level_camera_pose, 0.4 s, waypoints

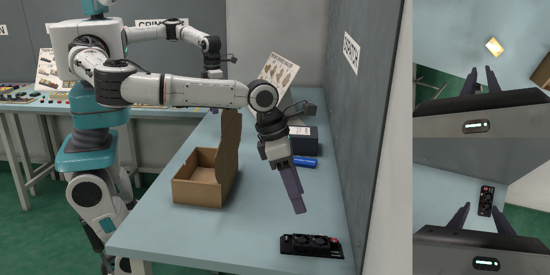R 190 445 688, 33 94 -6, -17 0 -98, 66. L 10 436 1351, 0 100 0, 25 0 -97, 26. Base. Camera 564, -2 38 92, 100 5 0
R547611422533594494483500402066 L503609588500600500525500403026 B500500500

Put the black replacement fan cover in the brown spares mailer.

R549615420533594494483500402084 L505611586500600497557498418066
